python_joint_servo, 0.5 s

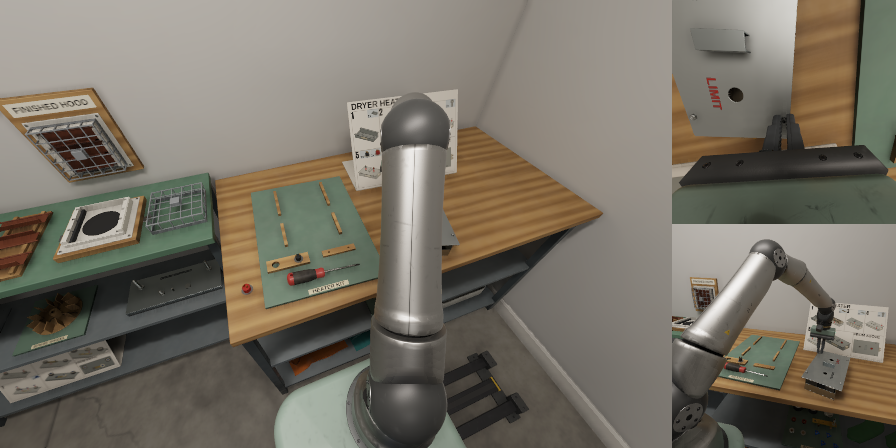R joints 21 41 -13 81 10 59 154, 564 -299 66, 0 0 -100, 18 98 0, 7. Torso joints 451. Camera 6 122 641, 63 -24 -74, -35 -94 0
arm.servo_j([0.372, 0.719, -0.229, 1.414, 0.177, 1.025, 2.681])
arm.gripper.move(0.007)
torso.move(0.451)

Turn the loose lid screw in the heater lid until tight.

arm.servo_j([0.439, 0.711, -0.125, 1.415, 0.098, 1.017, 2.252])
arm.gripper.move(0.022)
